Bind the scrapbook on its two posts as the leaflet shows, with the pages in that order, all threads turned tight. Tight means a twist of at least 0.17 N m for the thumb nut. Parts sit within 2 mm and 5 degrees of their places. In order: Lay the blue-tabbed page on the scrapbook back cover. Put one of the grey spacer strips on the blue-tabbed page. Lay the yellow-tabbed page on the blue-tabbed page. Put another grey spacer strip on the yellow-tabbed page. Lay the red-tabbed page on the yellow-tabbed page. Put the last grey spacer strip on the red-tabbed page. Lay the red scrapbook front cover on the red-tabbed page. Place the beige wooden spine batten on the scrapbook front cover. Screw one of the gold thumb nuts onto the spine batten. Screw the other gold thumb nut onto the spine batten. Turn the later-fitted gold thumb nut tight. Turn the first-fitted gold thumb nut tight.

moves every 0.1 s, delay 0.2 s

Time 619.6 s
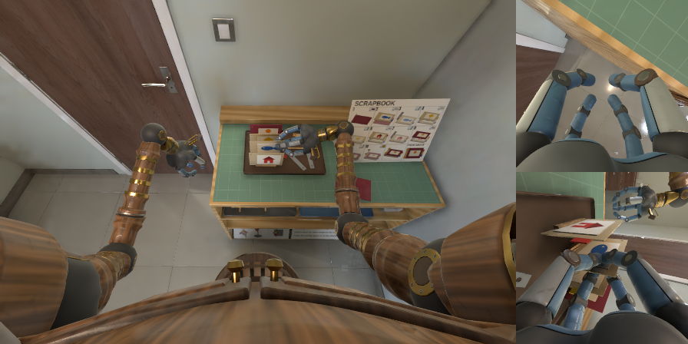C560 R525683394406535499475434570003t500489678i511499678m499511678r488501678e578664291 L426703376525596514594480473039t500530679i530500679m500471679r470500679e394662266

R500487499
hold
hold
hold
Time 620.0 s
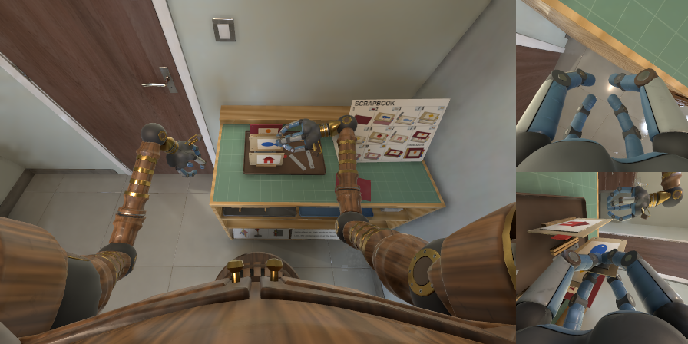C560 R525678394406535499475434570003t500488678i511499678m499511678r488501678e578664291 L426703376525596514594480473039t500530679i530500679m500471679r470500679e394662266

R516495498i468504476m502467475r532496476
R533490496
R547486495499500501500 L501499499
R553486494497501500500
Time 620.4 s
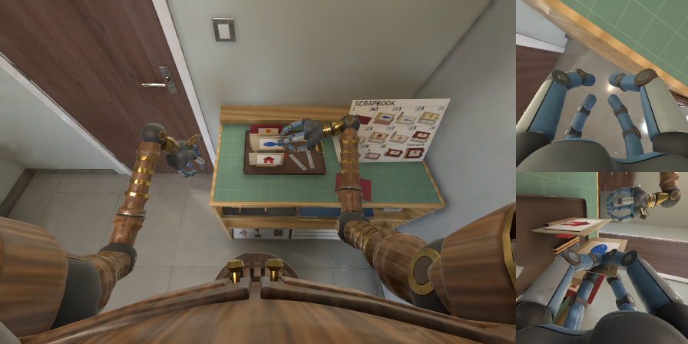C560 R532676393406534499475433570003t500488678i511499678m499511678r488501678e580664291 L426703376525596514594480473039t500530679i530500679m500471679r470500679e394662266

R556486493491503500500
R555487491485504500500e528490506
R553489491481505499500e532488506
R552490491480506499500e531487506
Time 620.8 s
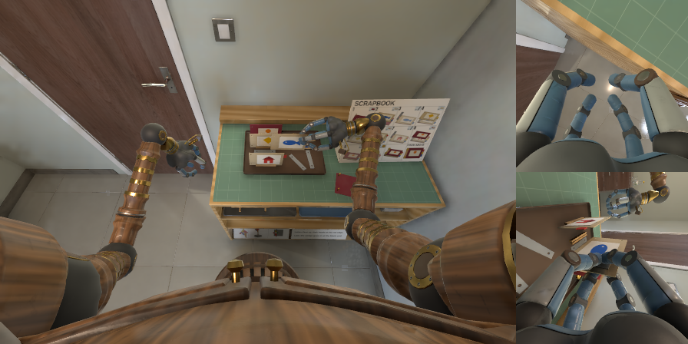C560 R555670390406534499479443579003t500488678i511499678m499511678r488501678e589661293 L426703376525596514594480473039t500530679i530500679m500471679r470500679e394662266

R549491490479506499500i468505476m503467475r532495476e536485503
R549493489478506499500e543483498
R550495488477507499500e546480496
R551497487476507499500e545478494
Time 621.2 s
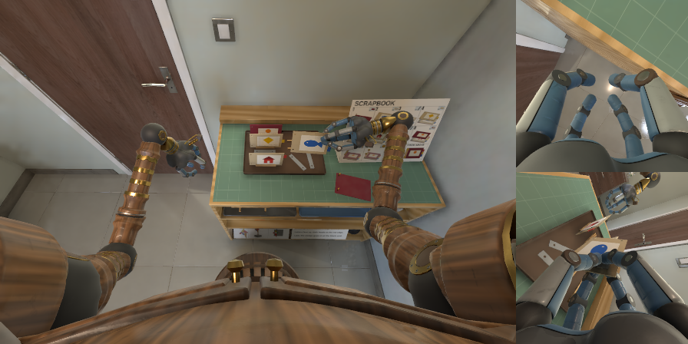C560 R577667387406535497487472595003t500488678i511499678m499511678r488501678e604655292 L426703376525596514594480473039t500530679i530500679m500471679r470500679e394662266

R551499485475508499500e544476493
R550501483474508499500e542474492
R549503482475508499500e540473493
R548507480475508499500e537472493
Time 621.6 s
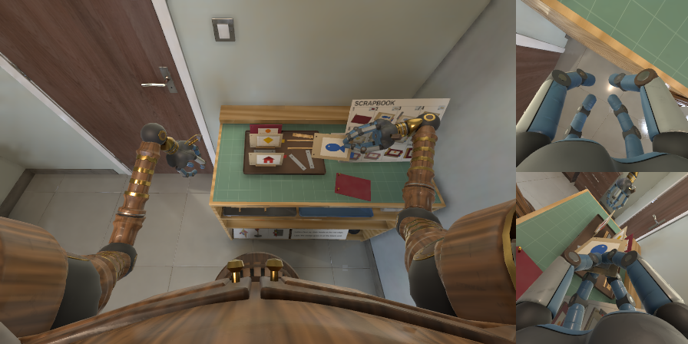C560 R599667380406535495499510599003t500488678i511499678m499511678r488501678e623646288 L426703376524596514594480473039t500530679i530500679m500471679r470500679e394662266

R546511478475508499500t500522484i468506476r532494476e534472493
R544514475475507499500e531471495
R540520472476507498500e525475496
R537525469477507498500e520479497
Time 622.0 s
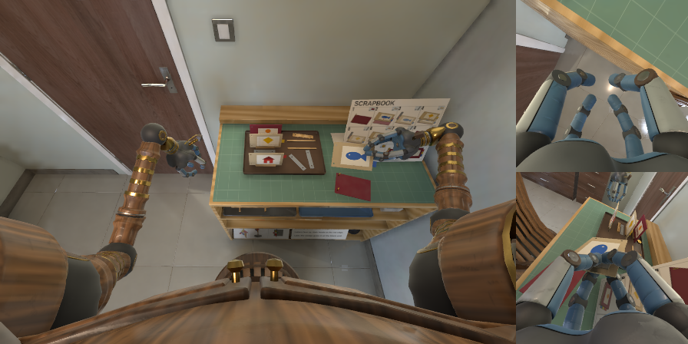C560 R620672371406533493510547588003t500488677i511499678m499511678r488501678e638634284 L426703376524596514594480473039t500530679i530500679m500471679r470500679e394662266

R529529469480506499500e513484499
R520529471483505498500e508491499
R511525476487504498500e503497499
R504520481491502499500e498500499
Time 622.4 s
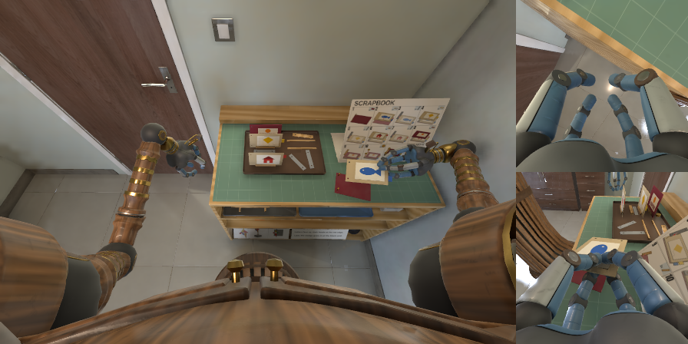C560 R634685358406532492519572567003t500488677i511499678m499511678r488501678e644628282 L426703376524596514594480473039t500530679i530500679m500471679r470500679e393662266

R500512488495501499500i468507476m504467474r532493476
R499504495
hold
hold
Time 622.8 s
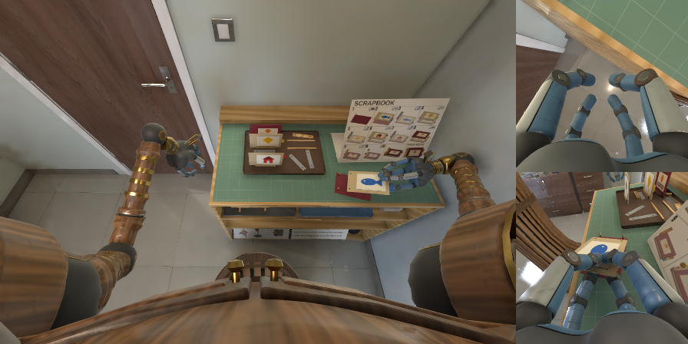C560 R635691353406532492521577560003t500488677i511499678m499511678r488501678e644628281 L426703377524596514594480473039t500530679i530500679m500471679r470500679e393662266

hold
hold
R498498499
R497497499
hold
